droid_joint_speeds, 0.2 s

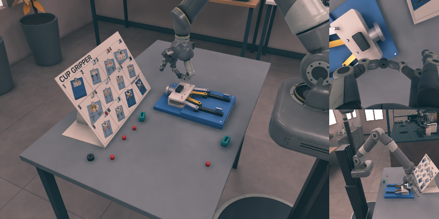R joints 20 40 -2 101 -10 45 -5, 579 -209 83, 1 -1 -100, 86 -51 1, 20, tips 0 -24 157, 30 106 171, 0 19 160, -30 106 171. Torso joints 831. Base. Camera 183 821 750, 33 -72 -61, -91 -42 0

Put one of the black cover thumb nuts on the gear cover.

[0.20, -0.35, 0.24, 0.54, -0.18, -0.22, -0.78, 0.97, 0.000, 0.000, 0.000, 0.000, 0.000, 0.000, 0.000, 0.000, 0.000, 0.000, 0.000, 0.000, -0.001, 0.000, 0.000, 0.00]
